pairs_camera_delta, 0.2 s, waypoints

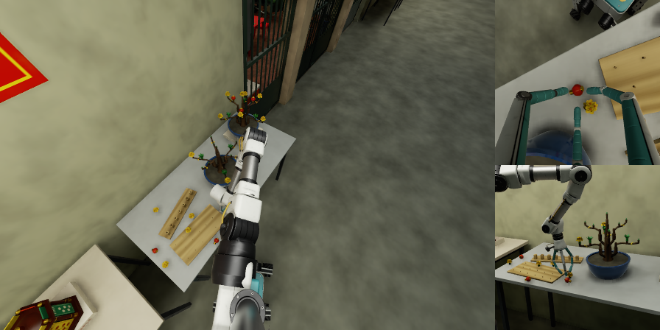R -134 273 1233, 7 42 90, -100 3 7, 44, tips 0 -29 200, 24 14 200, -25 14 199. Base. Head -83 58. Camera 1256, 0 -53 -85

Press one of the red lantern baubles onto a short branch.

position x=+0 y=+1 z=+3 rotation rx=-0.3 ry=+0.3 rz=+0.4 grip=-1 thumb thumb_x=+0 thumb_y=+0 thumb_z=+0 index index_x=+0 index_y=+0 index_z=+0 middle middle_x=+1 middle_y=+0 middle_z=+0 | base forward=+0 left=+0 turn_left=+0.0 | head pan=+0.1 tilt=+0.0
